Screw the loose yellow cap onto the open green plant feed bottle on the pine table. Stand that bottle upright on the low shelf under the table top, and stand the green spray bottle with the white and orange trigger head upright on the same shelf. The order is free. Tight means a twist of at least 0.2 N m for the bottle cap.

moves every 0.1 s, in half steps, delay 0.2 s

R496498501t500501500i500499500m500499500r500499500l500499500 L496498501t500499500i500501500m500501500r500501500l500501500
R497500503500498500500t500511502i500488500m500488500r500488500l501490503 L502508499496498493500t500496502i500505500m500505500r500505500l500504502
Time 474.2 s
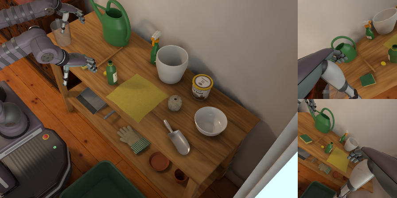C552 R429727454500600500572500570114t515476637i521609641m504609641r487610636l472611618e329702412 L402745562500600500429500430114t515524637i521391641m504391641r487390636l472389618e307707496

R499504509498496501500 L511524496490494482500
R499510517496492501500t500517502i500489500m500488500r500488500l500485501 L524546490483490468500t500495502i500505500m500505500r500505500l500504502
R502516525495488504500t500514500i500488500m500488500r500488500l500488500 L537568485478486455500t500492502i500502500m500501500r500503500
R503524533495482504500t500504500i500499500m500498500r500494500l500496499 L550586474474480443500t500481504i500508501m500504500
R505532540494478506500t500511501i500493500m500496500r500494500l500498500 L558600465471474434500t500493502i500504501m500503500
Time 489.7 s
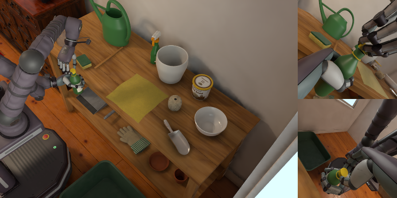C552 R401785518497600502460500408020t516522640i520559641m504554641r488549636l473552621e383711459 L412811515592519466465503406005t516475637i521453639m504458637r488453634l472432620e324725479

R499498503
R501498504
R501502504
R499506503t499527492i499481492 Lt501484497
R498510501
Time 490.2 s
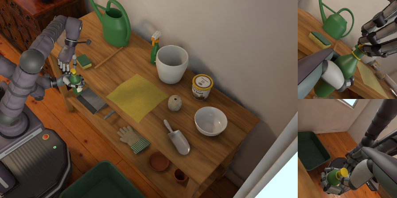C552 R402786518497600502460500409020t516522640i520559641m504554641r488549636l473552621e383712459 L412811515592519466465503406005t516475637i520452639m504458637r488454634l472432620e324725479

R496512499
R497514499
R496512499
R498508501
hold
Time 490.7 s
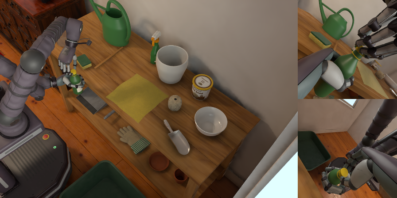C552 R402788518497600502460500408020t515522640i521559641m504554642r488549636l473552621e383712459 L412811515592519466465503406005t516475637i520452639m504458637r488454634l472432620e324725479

Li499510496r500501500
hold
hold
Li500508497r500502499
Re491496505
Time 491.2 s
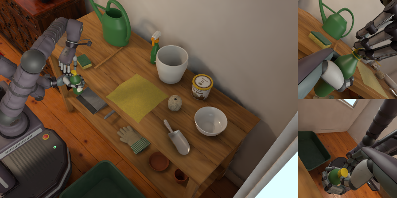C552 R402789518497600501460500409020t515521640i521559641m504554641r488549636l473552621e384712460 L412811515592519466465503406005t515475637i520453639m504458637r488453635l471432620e324725479

hold
R496500501501502497500e482492508
R496500501499518498500e491496505
R496500501500538500500
R498500501500566500500
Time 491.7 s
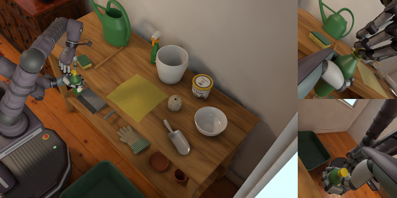C552 R402789518497600501459500409020t515521640i521559641m504554641r488549636l473552621e382711460 L412811515592519466465503406005t515475637i521453639m504458637r488453634l471432620e324725479

R497500499498590501500
R497500499498612501500
R497500499499630503500 Lt504485498i499509497
R498500501499640503500
R498500501497646503500
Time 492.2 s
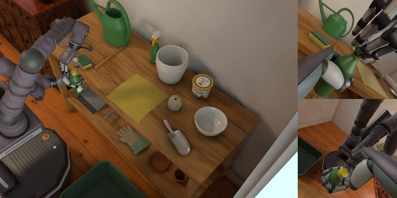C552 R402789518498600502419499441020t513521640i521558641m504555641r488549636l473552621e382711457 L412811515592519466465503407005t515475637i521453639m504458637r488453634l471432620e324725479

R498500501497648503500
R497500499498650505500
R497500499499650504500t504528492i499483493m501489495
R497500499499650504500
R497500499497650503500
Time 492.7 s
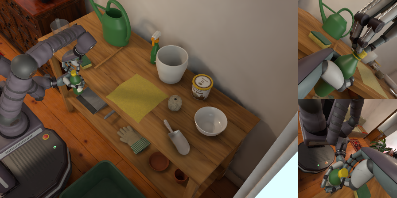C552 R402789519498600502406498535020t513521640i521558641m504555641r488549636l473552621e375706442 L412811515592519466465503406006t515476638i521453639m504458637r488453634l471432620e324725479

R495502498497648503500
R495502498499632503500
R495502498501616502500
R495502498501602502500
R495502498498592501500
